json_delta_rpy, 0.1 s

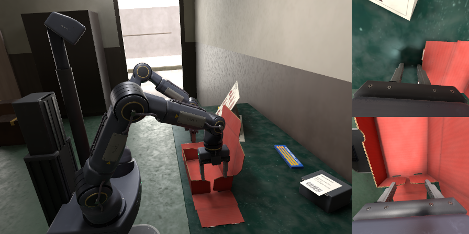R 491 -121 86, 3 1 -100, 100 3 3, 78. L 467 308 15, 0 0 -100, 4 -100 0, 35. Base. Camera 328 -822 622, 4 93 -37, 100 -7 -6

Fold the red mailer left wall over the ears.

{"left": {"position": {"x": 0.2, "y": -2.4, "z": 7.7}}}
